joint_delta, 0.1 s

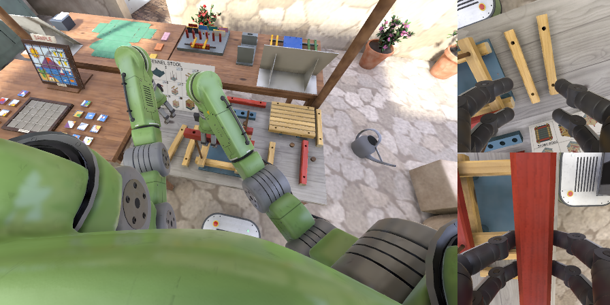R joints -46 8 63 47 106 163 -28, 420 147 342, 0 -1 -100, -100 0 0, 27, tips 19 -20 146, 18 22 146, -18 22 146, -18 -21 145. L joints 25 -6 80 40 116 152 -18, 489 388 335, 0 0 -100, 32 95 0, 42, tips 19 29 146, 18 -29 146, -18 -29 146, -18 29 146. Torso joints 825. Base. Camera 95 16 911, 43 9 -90, 20 -98 0

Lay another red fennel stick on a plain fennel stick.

R496503492504503497502485t500530484i499456474m499457474r499542476 L499496504501499501499501t500500500i500499500m500500500r500500500 B500500500
